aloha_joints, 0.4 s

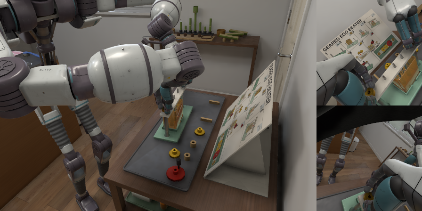R joints 97 15 -83 76 117 -92 -90, 640 100 156, -4 1 -100, -88 47 4, 17, tips 22 41 152, 34 78 154, 9 78 153. L joints 104 78 -99 136 40 -63 70, 560 298 156, 5 1 -100, -100 2 -5, 17, tips 22 -38 153, 33 -75 154, 8 -74 154. Torso joints 503. Base. Camera 1102 -402 605, -59 60 -54, 74 67 -6
[1.808, 1.365, -1.729, 2.377, 0.701, -1.102, 1.226, 0.14, 0.022, -0.038, 0.153, 0.033, -0.075, 0.154, 0.008, -0.074, 0.154, 1.699, 0.267, -1.449, 1.330, 2.040, -1.606, -1.578, 0.14, 0.022, 0.041, 0.152, 0.034, 0.078, 0.154, 0.009, 0.078, 0.153, 0.503, 0.000, 0.000, 0.000]

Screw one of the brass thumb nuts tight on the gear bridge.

[1.839, 1.439, -1.742, 2.259, 1.129, -0.730, 0.429, 0.01, 0.022, -0.051, 0.149, 0.033, -0.069, 0.152, 0.008, -0.067, 0.151, 1.682, 0.415, -1.447, 1.532, 1.967, -1.242, -1.111, 0.02, 0.022, 0.057, 0.147, 0.032, 0.071, 0.152, 0.009, 0.074, 0.152, 0.503, 0.000, 0.000, 0.000]
